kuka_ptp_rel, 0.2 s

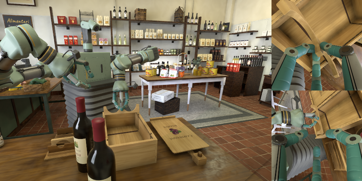R joints 77 61 -47 94 -91 109 -82, 474 -258 1162, 5 76 -65, -1 -65 -76, 45, tips 0 -30 147, 27 15 146, -26 15 147. L joints 102 11 -101 110 -123 83 43, 456 -62 981, 25 -17 -95, 77 -55 30, 7, tips 0 16 147, 7 -6 144, -7 -5 144. Torso joints 370. Base. Camera 1023 -528 1282, -68 69 -27, 71 70 0

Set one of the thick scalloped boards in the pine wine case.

R: GRIP(44.7)
L: PTP_REL {A1 -0.64, A2 -0.07, A3 -0.42, A4 0.04, A5 -0.45, A6 -0.09, A7 0.70}
L: GRIP(0.0)
